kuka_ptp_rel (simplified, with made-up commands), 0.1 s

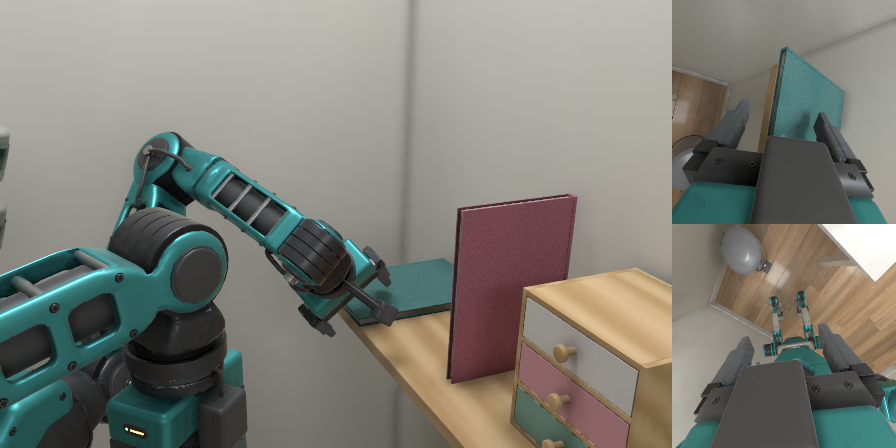R joints 143 10 -101 82 -38 98 -110, 346 8 1137, 0 0 -100, 0 -100 0, 94. L joints 12 135 3 123 -87 105 -10, 283 486 1092, -6 76 -65, 56 56 61, 94. Torso joints 82. Camera 618 -336 1522, -38 86 -33, 91 40 0

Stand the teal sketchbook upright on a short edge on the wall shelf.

R: PTP_REL {A1 -0.01, A2 -0.05, A3 -0.01, A4 -0.07, A5 0.00, A6 0.02, A7 -0.01}
L: PTP_REL {A1 -0.42, A2 -0.38, A3 -0.47, A4 0.14, A5 -0.63, A6 -0.45, A7 0.41}
